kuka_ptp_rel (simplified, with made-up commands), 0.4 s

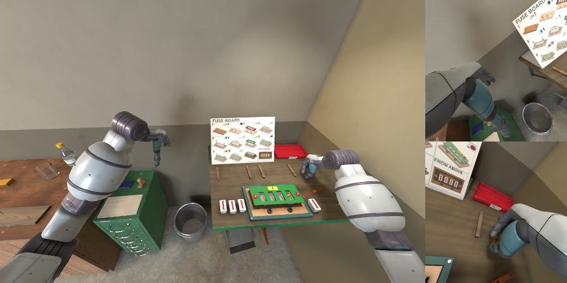R joints 30 38 -3 92 30 -73 14, 720 -492 42, -2 1 -100, 98 -18 -2, 13, tips 21 41 153, 34 73 154, 9 76 154. L joints 37 37 -12 119 33 -96 26, 650 298 210, 0 0 -100, -100 0 0, 119, tips 21 13 152, 30 -130 154, 6 -130 154. Torso joints 550. Base. Camera 140 7 684, 79 6 -61, 8 -100 0

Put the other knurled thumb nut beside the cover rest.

R: PTP_REL {A1 -0.24, A2 -0.75, A3 -0.32, A4 -1.67, A5 -1.30, A6 1.51, A7 0.57}
R: GRIP(0.0)
R: SET_thumb({thumb_x -0.8, thumb_y -3.6, thumb_z 1.1})
R: SET_index({index_x 0.4, index_y 2.0, index_z -0.1})
R: SET_middle({middle_x 0.1, middle_y 2.5, middle_z 1.3})
L: PTP_REL {A1 0.04, A2 -0.04, A3 -0.06, A4 -0.14, A5 -0.02, A6 0.05, A7 -0.04}
